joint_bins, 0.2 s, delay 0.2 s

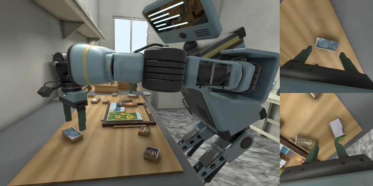R joints 138 59 -102 129 -82 86 -76, 403 -242 76, 0 1 -100, -56 -83 -1, 52. L joints 126 24 -94 61 94 -90 81, 654 200 63, 0 0 -100, 70 -72 -1, 92. Torso joints 338. Base. Camera 488 651 291, -15 -96 -25, -99 14 4

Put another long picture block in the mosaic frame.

126 138 127 131 124 130 112 119 128 128 128 128 128 128 128 213 128 128 128 128
